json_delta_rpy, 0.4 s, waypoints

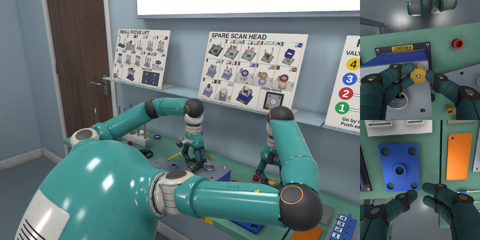R 367 -402 157, 1 0 -100, -1 -100 0, 7, tips 0 -13 146, 12 12 147, -12 12 147. L 348 -100 130, 0 0 -100, 17 99 0, 15, tips 0 16 144, 12 -16 146, -12 -16 146. Base. Camera -391 -651 651, 72 60 -34, 64 -77 0

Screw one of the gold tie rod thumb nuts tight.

{"right": {"position": {"x": -0.2, "y": -0.1, "z": 0.1}, "thumb": {"thumb_x": 0.0, "thumb_y": 0.8, "thumb_z": 0.0}, "index": {"index_x": 0.0, "index_y": -0.5, "index_z": 0.0}, "middle": {"middle_x": 0.0, "middle_y": 0.5, "middle_z": 0.1}}, "left": {"position": {"x": -1.2, "y": -0.8, "z": 1.0}, "rotation": {"roll": -0.1, "pitch": 0.0, "yaw": -0.7}, "grip": 0.16, "thumb": {"thumb_x": 0.0, "thumb_y": 3.3, "thumb_z": 0.5}, "index": {"index_x": 0.0, "index_y": -3.3, "index_z": 0.5}, "middle": {"middle_x": 0.0, "middle_y": -3.2, "middle_z": 0.3}}}
